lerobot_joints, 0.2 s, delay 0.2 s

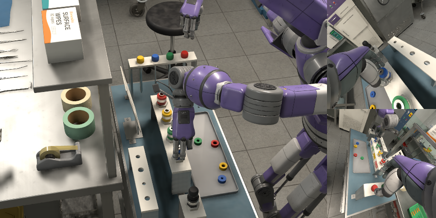R joints 151 87 -102 118 118 -78 -21, 375 -288 273, 0 -1 -100, 56 83 0, 40, tips 15 19 124, 24 74 125, 6 74 126, -9 41 66. L joints 133 22 -116 92 88 -103 145, 520 150 152, 0 0 -100, -15 -99 0, 39, tips 15 -20 125, 24 -74 126, 6 -74 125, -10 -40 66. Torso joints 462. Base. Camera 773 1155 1268, -15 -72 -68, -98 19 1
{"right_j1.pos": 150.6, "right_j2.pos": 87.1, "right_j3.pos": -101.7, "right_j4.pos": 117.8, "right_j5.pos": 118.0, "right_j6.pos": -78.0, "right_j7.pos": -21.5, "right_grip.pos": 42, "right_thumb_x.pos": 15.1, "right_thumb_y.pos": 18.8, "right_thumb_z.pos": 124.2, "right_index_x.pos": 24.0, "right_index_y.pos": 74.0, "right_index_z.pos": 125.1, "right_middle_x.pos": 6.2, "right_middle_y.pos": 74.2, "right_middle_z.pos": 125.7, "right_ring_x.pos": -9.5, "right_ring_y.pos": 40.6, "right_ring_z.pos": 66.2, "left_j1.pos": 133.3, "left_j2.pos": 21.7, "left_j3.pos": -116.1, "left_j4.pos": 92.3, "left_j5.pos": 88.5, "left_j6.pos": -103.0, "left_j7.pos": 145.2, "left_grip.pos": 41, "left_thumb_x.pos": 14.8, "left_thumb_y.pos": -20.0, "left_thumb_z.pos": 124.8, "left_index_x.pos": 24.1, "left_index_y.pos": -74.1, "left_index_z.pos": 125.5, "left_middle_x.pos": 6.3, "left_middle_y.pos": -73.7, "left_middle_z.pos": 125.2, "left_ring_x.pos": -9.8, "left_ring_y.pos": -40.1, "left_ring_z.pos": 66.0, "t1.pos": 462.4, "forward.pos": 0.0, "left.pos": 0.0, "turn_left.pos": 0.0}

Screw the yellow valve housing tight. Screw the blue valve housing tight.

{"right_j1.pos": 150.4, "right_j2.pos": 87.2, "right_j3.pos": -101.9, "right_j4.pos": 117.8, "right_j5.pos": 118.0, "right_j6.pos": -77.8, "right_j7.pos": -21.6, "right_grip.pos": 42, "right_thumb_x.pos": 15.2, "right_thumb_y.pos": 18.8, "right_thumb_z.pos": 124.2, "right_index_x.pos": 24.0, "right_index_y.pos": 74.1, "right_index_z.pos": 125.1, "right_middle_x.pos": 6.2, "right_middle_y.pos": 74.2, "right_middle_z.pos": 125.7, "right_ring_x.pos": -9.5, "right_ring_y.pos": 40.6, "right_ring_z.pos": 66.3, "left_j1.pos": 133.9, "left_j2.pos": 16.2, "left_j3.pos": -120.8, "left_j4.pos": 82.0, "left_j5.pos": 100.1, "left_j6.pos": -104.8, "left_j7.pos": 155.7, "left_grip.pos": 41, "left_thumb_x.pos": 14.8, "left_thumb_y.pos": -19.6, "left_thumb_z.pos": 124.8, "left_index_x.pos": 24.0, "left_index_y.pos": -73.8, "left_index_z.pos": 125.6, "left_middle_x.pos": 6.2, "left_middle_y.pos": -73.7, "left_middle_z.pos": 125.2, "left_ring_x.pos": -9.8, "left_ring_y.pos": -40.1, "left_ring_z.pos": 66.1, "t1.pos": 463.8, "forward.pos": 0.0, "left.pos": 0.0, "turn_left.pos": 0.0}
